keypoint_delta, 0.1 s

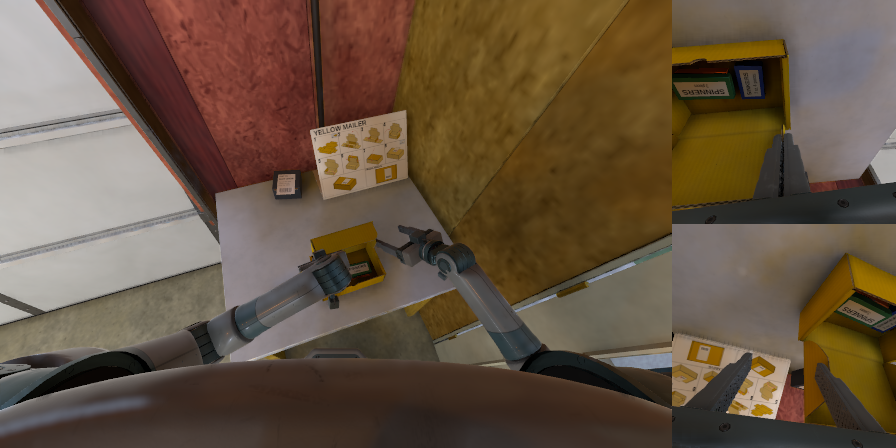R 184 736 422, -43 64 64, -83 -1 -55, 91. L -62 744 335, -20 84 50, -92 1 -39, 2. Base. Head 0 57. Camera 893, 0 84 54, 100 0 0

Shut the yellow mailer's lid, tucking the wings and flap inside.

R502504491506499504497500502 L502509490503491515495491511 B500500500
